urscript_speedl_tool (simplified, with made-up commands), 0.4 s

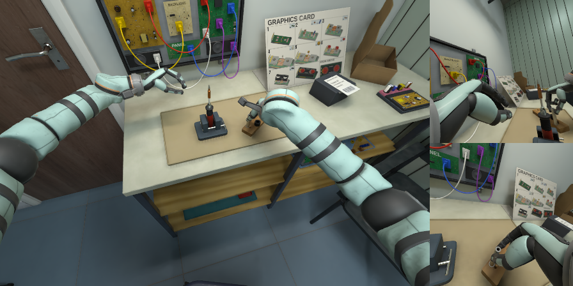R 106 447 451, -40 89 21, 46 0 89, 1, tips 13 29 104, 13 49 105, 6 37 60. L -114 363 496, 82 57 -7, -43 52 -73, 7, tips 13 -30 105, 18 -49 106, 4 -49 106. Camera 514, -2 79 61, 100 2 0

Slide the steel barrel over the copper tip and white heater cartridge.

right: speedl(in_tool([0.077, -0.014, -0.093, 0.05, 0.02, -0.07]), a=5)
right: rq_move(255)
right: set_thumb([0.000, 0.000, 0.000])
right: set_index([0.000, 0.000, 0.000])
right: set_middle([0.000, 0.000, -0.008])
left: speedl(in_tool([0.000, 0.000, 0.000, 0.00, 0.00, 0.00]), a=5)
left: rq_move(234)
left: set_thumb([0.000, 0.000, 0.000])
left: set_index([0.000, 0.000, 0.000])
left: set_middle([0.000, 0.000, 0.000])
